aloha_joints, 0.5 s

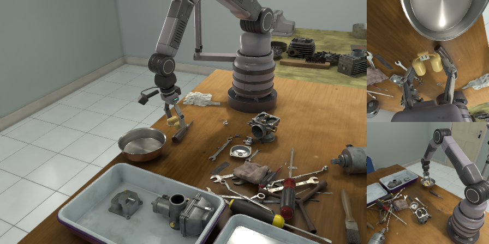R joints 29 54 93 1 44 5, 394 -219 115, -15 10 -98, -58 -81 0, 56. Camera 1263 57 628, -83 -24 -50, -25 97 -5
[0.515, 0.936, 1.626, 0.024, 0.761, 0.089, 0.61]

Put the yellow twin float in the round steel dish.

[0.630, 1.222, 1.056, -0.002, 1.040, 0.018, 0.58]
